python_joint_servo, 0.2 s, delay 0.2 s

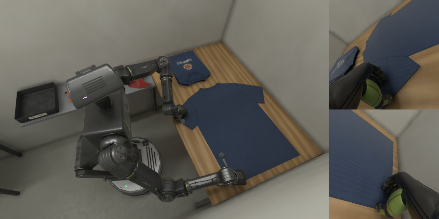R joints 40 26 -12 72 27 -73 3, 628 -340 18, -1 0 -100, 100 -1 -1, 36, tips 15 22 124, 21 72 125, 4 73 125, -12 73 122, -28 75 109. L joints 82 24 -107 117 44 -98 127, 425 89 19, 0 1 -100, -87 -49 0, 35, tips 15 -22 124, 21 -72 125, 4 -72 125, -12 -73 122, -27 -75 109. Torso joints 363. Base. Camera 219 -464 1042, 9 53 -84, 99 -17 -1
right.servo_j([0.705, 0.456, -0.203, 1.260, 0.477, -1.270, 0.055])
right.gripper.move(0.036)
right.move_thumb(0.015, 0.022, 0.124)
right.move_index(0.021, 0.072, 0.125)
right.move_middle(0.004, 0.073, 0.125)
right.move_ring(-0.012, 0.073, 0.122)
right.move_little(-0.028, 0.075, 0.109)
left.servo_j([1.431, 0.426, -1.871, 2.039, 0.765, -1.710, 2.216])
left.gripper.move(0.035)
left.move_thumb(0.015, -0.022, 0.124)
left.move_index(0.021, -0.072, 0.125)
left.move_middle(0.004, -0.072, 0.125)
left.move_ring(-0.012, -0.073, 0.122)
left.move_little(-0.027, -0.075, 0.109)
torso.move(0.363)
base.move(0.000, 0.000, 0.000)

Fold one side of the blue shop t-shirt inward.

right.servo_j([0.700, 0.452, -0.205, 1.246, 0.475, -1.252, 0.051])
right.move_thumb(0.015, 0.021, 0.124)
right.move_index(0.021, 0.073, 0.126)
left.servo_j([1.419, 0.424, -1.878, 2.028, 0.752, -1.701, 2.217])
left.gripper.move(0.036)
left.move_index(0.021, -0.073, 0.125)
